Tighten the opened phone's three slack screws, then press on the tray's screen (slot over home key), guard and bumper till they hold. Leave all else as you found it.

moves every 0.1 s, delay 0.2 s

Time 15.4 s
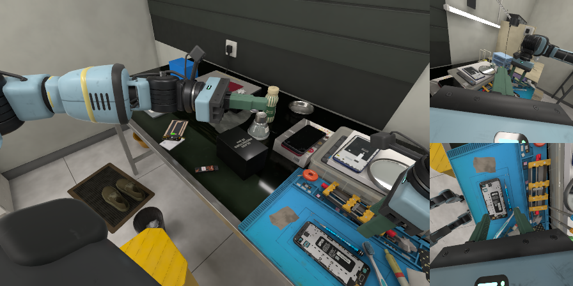C541 R573592300485598516574500567043e619548223 L525552341598500479479500402000e400543326

R499520510514500512483
R498520510514499512500
R498520510514499512487
R499523509512500511500
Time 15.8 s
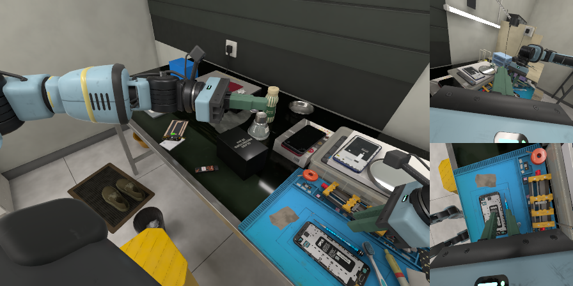C541 R573600304470590533574500567013e621556216 L525552341598500479479500402000e400543326

R500526507510500509500
R500527504506500505500e497517492
R499524501502500502500e497510497
R499514500
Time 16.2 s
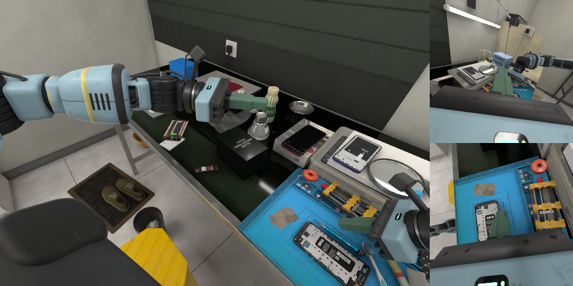C541 R572611308456576548573500568000e621568209 L525552341598500479479500402000e400543326

hold
R500500500
hold
R500500500
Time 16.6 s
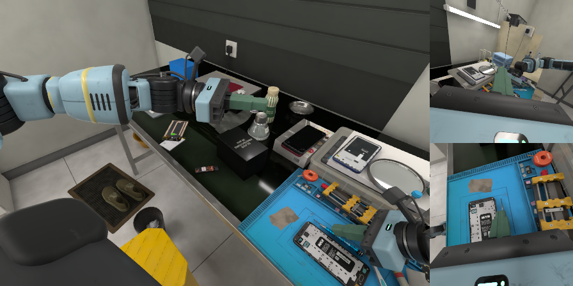C541 R572618308455574549573500568000e620571208 L525553341598500479479500402000e400544326

R500502500
R500505500
R500506500
R500506500
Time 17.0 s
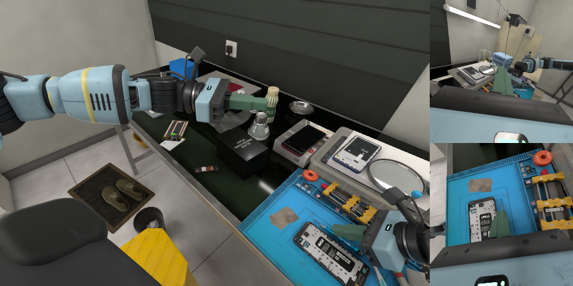C541 R572619308455575549573500568000e620572209 L525553341598500479479500402000e400544326

R500506500
R500505500
R500500500
hold
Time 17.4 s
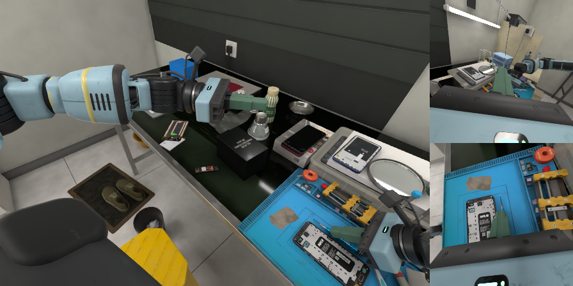C541 R572620308454574549573500568000e620572209 L525553341598500479479500402000e400544326

hold
hold
hold
hold
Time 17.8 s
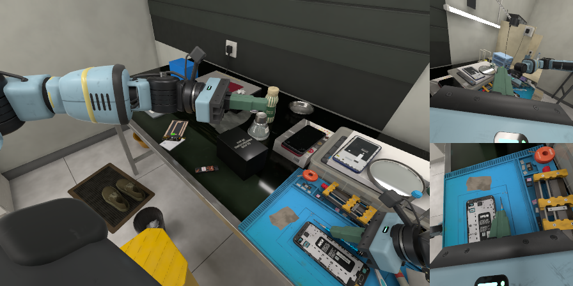C541 R572620308455574549573500568000e620572208 L525553341598500479479500402000e400544326

hold
R501501500
R502501501
R503501502500501500500
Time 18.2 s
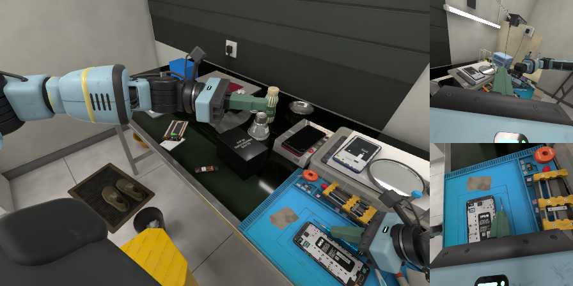C541 R572620308455575549573500568000e620572209 L525553341598500479479500402000e400544326

R504501503
R504502503500500500500
R503501503
R504501503
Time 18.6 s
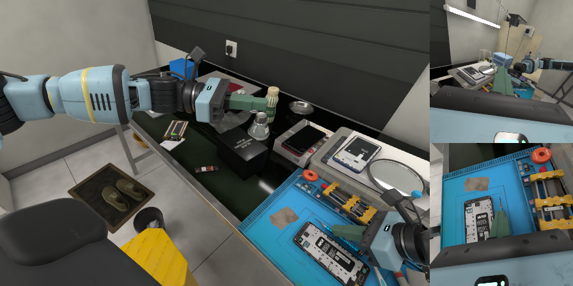C541 R574620309455574549574500567000e620572209 L525553341598500479479500402000e400544326

R504502503
R502501502
R500498501
R500496500500500500518
